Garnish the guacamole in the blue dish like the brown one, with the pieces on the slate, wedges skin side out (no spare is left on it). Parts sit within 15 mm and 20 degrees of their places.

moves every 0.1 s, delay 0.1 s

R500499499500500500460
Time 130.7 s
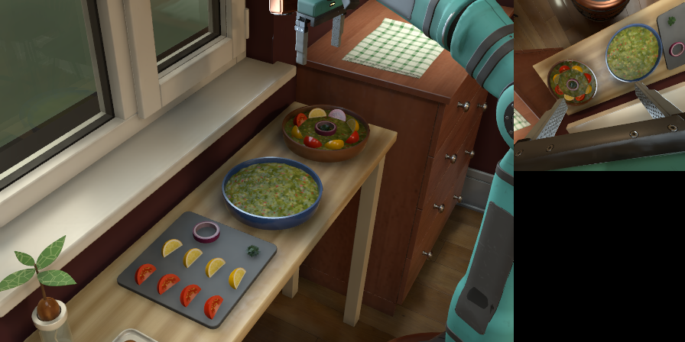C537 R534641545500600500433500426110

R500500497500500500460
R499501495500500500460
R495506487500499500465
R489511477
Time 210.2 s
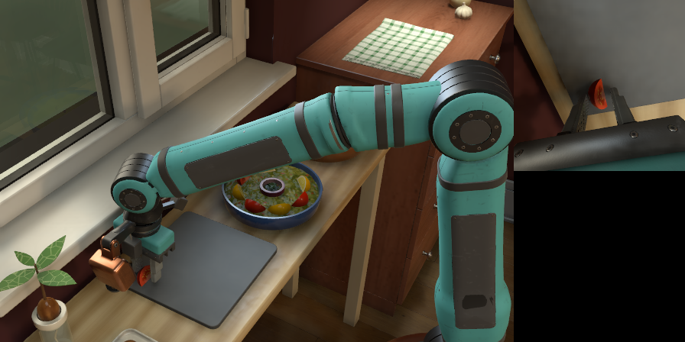C537 R448717454498600501585502448035

R513500493491500486497
R511500494493500489500
R507499497496500494497
R504499498498500497500
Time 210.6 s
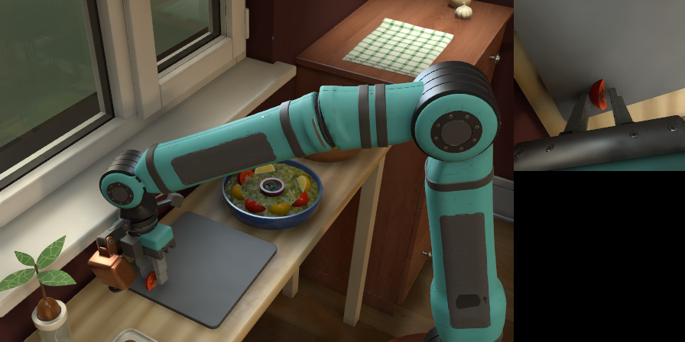C537 R451718452512599492584485448029

R502499500499500499497
hold
R501499500500500500497
R501498500
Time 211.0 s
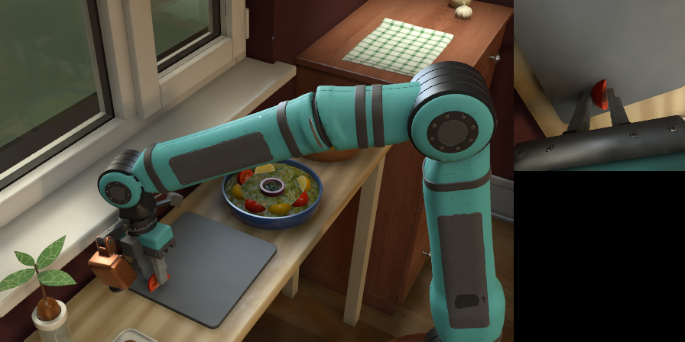C537 R452718452513599491584484449023

R501498500500500500497
hold
R501500500500500500497
R501499500
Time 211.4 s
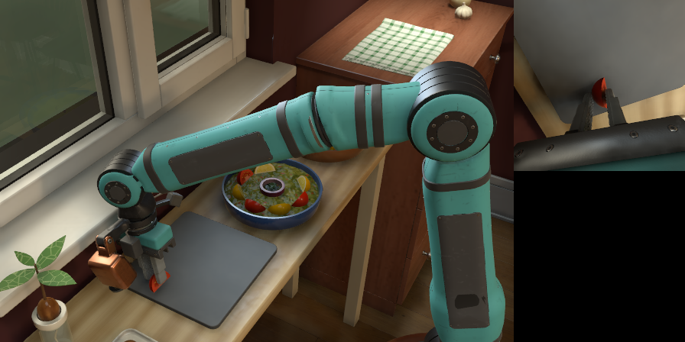C537 R452718452514599491584484449020

R501498500
R501494500
R501487500
R502478501500501500500
R505470503500502500500
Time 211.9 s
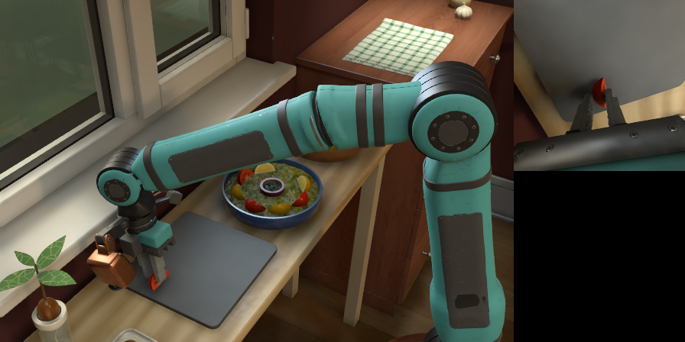C537 R452714452514599491584484448020

R513466509500506501500
R524465516500511501500
R537471527501518501500
R547478535501523500500
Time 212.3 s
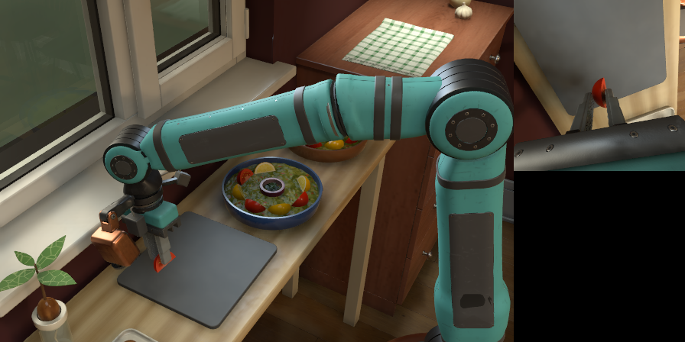C537 R458704456512599490578485440020

R553488541501526500500
R554493543500527500500
R554498545501528500500
R552499546501528500500
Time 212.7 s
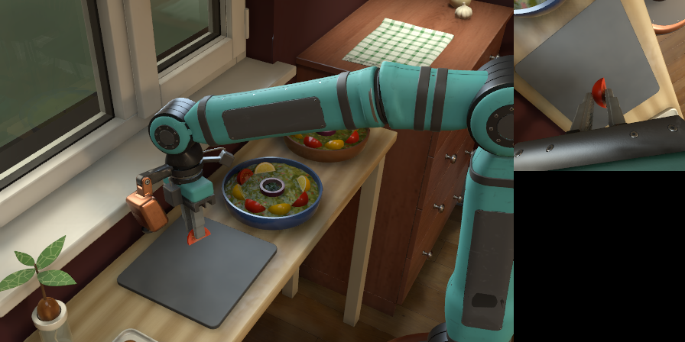C537 R477701472508599487552485416020

R551499547501528500500
R549499548501528500500
R546499550501528500500
R544499552501528500500
